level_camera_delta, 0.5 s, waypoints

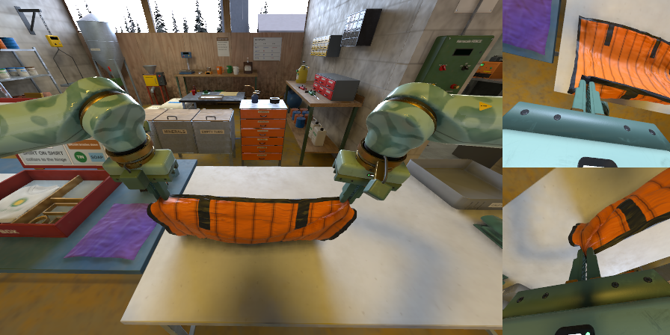R 227 285 284, 1 98 20, -97 -4 24, 4. L -211 279 289, 0 98 19, 100 0 0, 4. Base. Head 0 35. Camera 581, 0 57 82, 100 0 0

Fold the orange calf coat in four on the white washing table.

R499543460489501500496 L499543460488500501496 B500500500 E500501
